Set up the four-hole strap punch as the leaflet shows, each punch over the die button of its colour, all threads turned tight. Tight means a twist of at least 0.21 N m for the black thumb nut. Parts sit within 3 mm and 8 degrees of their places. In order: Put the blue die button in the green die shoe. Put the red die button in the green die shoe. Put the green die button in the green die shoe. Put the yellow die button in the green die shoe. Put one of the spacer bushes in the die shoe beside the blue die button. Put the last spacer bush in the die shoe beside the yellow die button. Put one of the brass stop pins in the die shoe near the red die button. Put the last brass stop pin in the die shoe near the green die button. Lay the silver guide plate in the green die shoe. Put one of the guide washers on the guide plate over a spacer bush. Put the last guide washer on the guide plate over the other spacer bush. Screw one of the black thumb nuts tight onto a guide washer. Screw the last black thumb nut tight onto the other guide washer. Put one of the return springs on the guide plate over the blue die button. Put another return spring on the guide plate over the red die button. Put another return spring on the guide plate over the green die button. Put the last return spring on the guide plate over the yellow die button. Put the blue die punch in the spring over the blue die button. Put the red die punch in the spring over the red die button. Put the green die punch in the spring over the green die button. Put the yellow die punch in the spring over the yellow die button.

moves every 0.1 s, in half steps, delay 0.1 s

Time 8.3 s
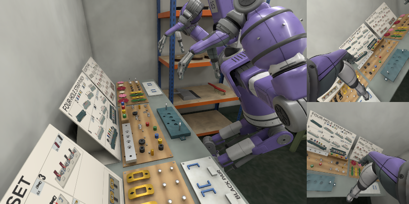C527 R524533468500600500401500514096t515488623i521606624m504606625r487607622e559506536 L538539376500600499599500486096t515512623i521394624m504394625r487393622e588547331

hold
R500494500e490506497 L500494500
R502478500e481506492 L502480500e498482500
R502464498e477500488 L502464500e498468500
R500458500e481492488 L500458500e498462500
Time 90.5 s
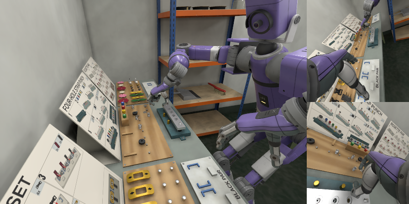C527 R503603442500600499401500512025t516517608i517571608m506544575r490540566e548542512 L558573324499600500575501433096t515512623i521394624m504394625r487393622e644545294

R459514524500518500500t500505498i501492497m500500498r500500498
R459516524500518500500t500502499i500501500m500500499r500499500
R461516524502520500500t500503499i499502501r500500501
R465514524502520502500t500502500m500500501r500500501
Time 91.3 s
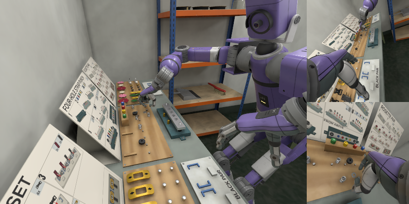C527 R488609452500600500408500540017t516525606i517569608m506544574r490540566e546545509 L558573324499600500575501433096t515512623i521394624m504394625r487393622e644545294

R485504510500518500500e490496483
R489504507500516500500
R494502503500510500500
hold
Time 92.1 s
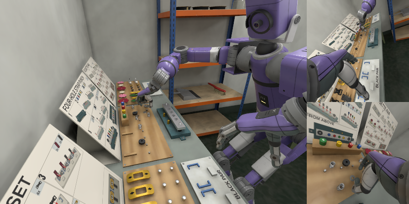C527 R485611454500600500415501552017t516525606i517569608m506544574r490540566e544546505 L558573324499600500575501433096t515512623i521394624m504394625r487393622e644545294

R500544500
R500536498
R502526498
R500512500
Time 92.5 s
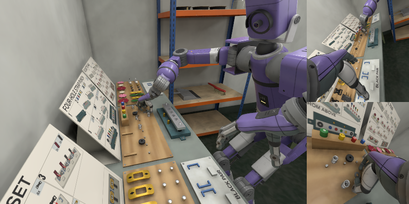C527 R485620454500600500415500553017t516525606i517569608m506544574r490540566e543550503 L558573324499600500575501433096t515512623i521394624m504394625r487393622e644545294

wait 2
Rt501503500i500498500
Rt501505500i500496500
hold
Ri501496500
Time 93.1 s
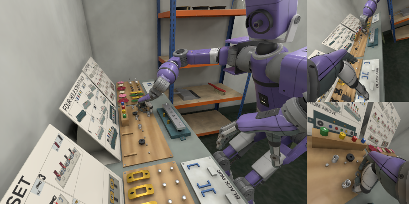C527 R485620454499600500415499553014t517527606i517567607m506543574r490540566e543550503 L558573324499600500575501433096t515512623i521394624m504394625r487393622e644545294

Ri500496500
Rt500502500i500496500
R500502500t500502500i500496501
Rt500503500i500496501
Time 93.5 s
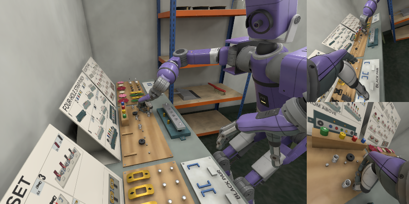C527 R485620454499600500415500553008t517530606i518563607m506543574r490540566e543550503 L558573324499600500575501433096t515512623i521394624m504394625r487393622e644545294

Rt500500499i500499500
Rt501503498i501497498m500500498r500500498
Rt501505497i501495497m500500497r500500497
Rm500500497r500500497
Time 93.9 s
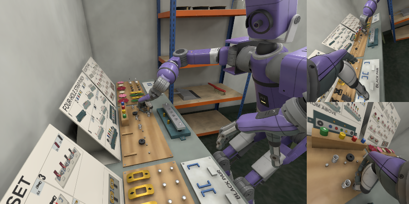C527 R485620454499600500415499553008t518530606i518562607m506544573r490540565e543550503 L558573324499600500575501433096t515512623i521394624m504394625r487393622e644545294

Rt500506498i501493498m500500497r500500497
R500498500m500500497r500500497
R500490500m500500497r500500497
R500476500
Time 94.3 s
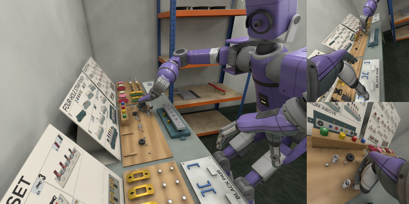C527 R485620454500600500415500553008t519530607i518562608m506544569r490540561e543550503 L558573324499600500575501433096t515512623i521394624m504394625r487393622e644545294

R500462498t499505497i501495497m500500497r500501497
R505444492t499503498i501496498m500500497
R514432485500498500500t499502498i501497498
R530438465502488500500t499502499m500501499r500501500
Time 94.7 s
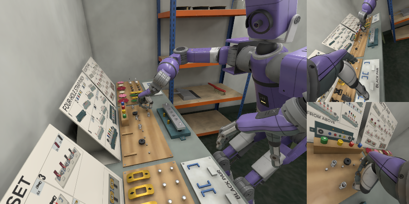C527 R485610453499600500415499552007t518531607i518562608m506544566r490541558e544547504 L558573324499600500575501433096t515512623i521394624m504394625r487393622e644545294

R550454445502478498500m500501501
R561476432500470498500i500496498
R564492428500464500500m500500501e492492483
R566500425500462500500t499503498e488494477
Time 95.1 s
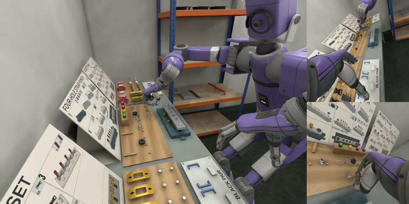C527 R496602441499600501407499536008t518530607i518562608m506545566r490542558e543543503 L558573324499600500575501433096t515512623i521394624m504394625r487393622e644545294

R566502427500462498500t499502498m500500499e487496472
R568502425498462498500
R566500427498462500500m500499500
R566500427500462500500m500500501r500500501
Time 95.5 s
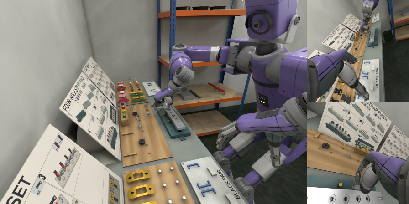C527 R510602424499600500400499509008t518530607i518562608m506544565r490542558e540542498 L558573324500600500575500433096t515512623i521394624m504394625r487393622e644545294

R566500427500462498500
R561500432500462498500m500500501
R555502439498464500500
R541506454498464500500
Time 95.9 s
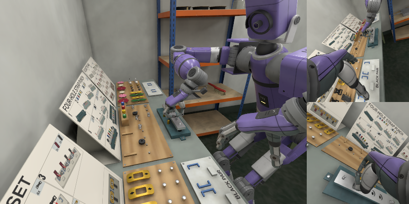C527 R524602409499600501402500480008t518530607i518563608m506544567r490542559e537542489 L558573324500600500575500433096t515512623i521394624m504394625r487393622e644545294

R527510471500464500500
R511508487500476500500
R502504496
R500500500
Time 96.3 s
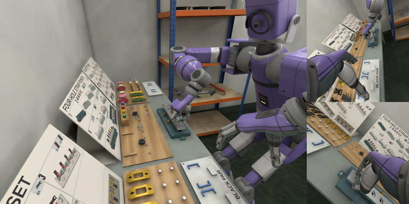C527 R529604403499600500408499460008t518530607i518563608m506544567r490542559e536543486 L558573324499600500575501433096t515512623i521394624m504394625r487393622e644545294

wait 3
R500502500
R500506502
R500510502
R498510500
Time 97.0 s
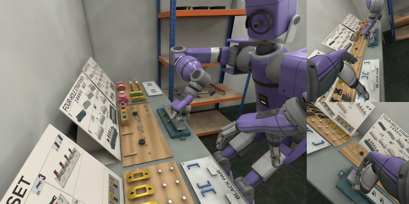C527 R529604403499600500408499460008t518530607i518563608m506544567r490542559e536544487 L558573324499600500575501433096t515512623i521394624m504394625r487393622e644545294

R498512500
R500512500t499502499i501496498
R500512500
R500512500
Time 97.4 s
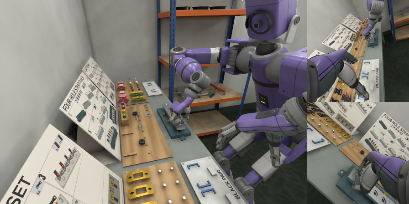C527 R529607403499600500408499460007t517531606i518562608m506544567r490542559e536545487 L558573324499600500575501433096t515512623i521394624m504394625r487393622e644545294

R500512500t500502499
R500508500
R500504500
hold
